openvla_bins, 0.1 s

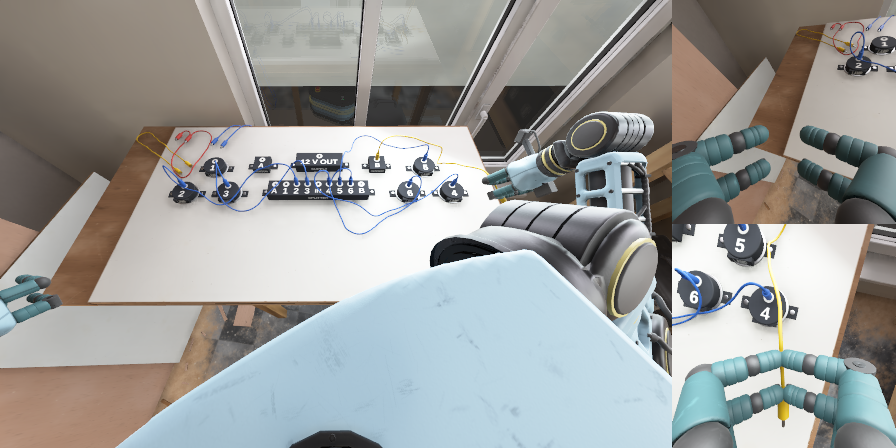R 397 -82 561, -11 25 96, 97 -18 15, 0, tips 19 -8 108, 19 3 109, -19 6 107, -19 -7 107. L -547 109 387, -40 -30 87, 92 -17 36, 26, tips 19 21 109, 19 -21 109, -19 -21 109, -19 21 109. Base. Head -30 61. Camera 575, 0 -48 -88

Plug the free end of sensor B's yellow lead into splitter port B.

118 115 132 145 122 129 1 128 129 127 128 126 126 128 126 126 128 130 126 128 128 128 128 128 128 58 128 128 128 128 128 128 128 128 128 128 128 128 128 128 128 128 128
